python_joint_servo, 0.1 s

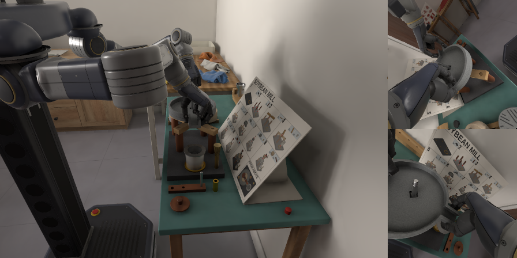R joints 24 99 -94 105 68 -80 84, 463 -37 931, -13 0 -99, 99 0 -13, 34, tips 14 22 124, 23 72 125, 6 72 126, -11 43 56, -22 42 51. L joints 54 65 -65 100 91 -85 -54, 461 161 937, 20 0 -98, -1 100 0, 2, tips 14 -38 124, 22 -55 125, 6 -55 125, -10 -43 56, -22 -42 51. Torso joints 518. Base. Camera 414 -720 1301, 6 86 -51, 100 -7 -1
right.servo_j([0.423, 1.727, -1.638, 1.838, 1.180, -1.396, 1.475])
right.gripper.move(0.034)
right.move_thumb(0.014, 0.022, 0.124)
right.move_index(0.023, 0.072, 0.125)
right.move_middle(0.006, 0.072, 0.126)
right.move_ring(-0.011, 0.043, 0.056)
right.move_little(-0.022, 0.042, 0.051)
left.servo_j([0.950, 1.137, -1.143, 1.746, 1.581, -1.489, -0.946])
left.gripper.move(0.002)
left.move_thumb(0.014, -0.038, 0.124)
left.move_index(0.022, -0.055, 0.125)
left.move_middle(0.006, -0.055, 0.125)
left.move_ring(-0.010, -0.043, 0.056)
left.move_little(-0.022, -0.042, 0.051)
torso.move(0.518)
base.move(0.000, 0.000, 0.000)

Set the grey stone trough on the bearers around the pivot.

right.servo_j([0.422, 1.713, -1.649, 1.838, 1.163, -1.390, 1.478])
right.gripper.move(0.020)
right.move_thumb(0.016, 0.061, 0.108)
right.move_index(0.022, 0.051, 0.119)
right.move_middle(0.005, 0.050, 0.117)
right.move_ring(-0.010, 0.043, 0.056)
left.servo_j([0.958, 1.120, -1.154, 1.753, 1.565, -1.484, -0.955])
left.gripper.move(0.000)
left.move_thumb(0.018, -0.073, 0.104)
left.move_index(0.019, -0.034, 0.115)
left.move_middle(0.004, -0.034, 0.112)
left.move_ring(-0.010, -0.042, 0.056)
left.move_little(-0.021, -0.041, 0.051)
